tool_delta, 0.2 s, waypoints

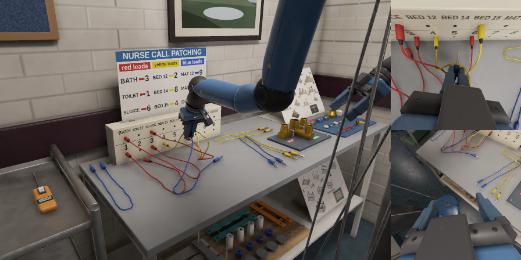R 444 227 789, -68 73 4, 5 0 100, 94. L -27 386 1007, -18 92 36, 90 1 44, 13. Base. Camera 1269, 0 35 94, 100 0 0

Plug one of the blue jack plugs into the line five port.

R500500500 L496501535508501481487 B500500500
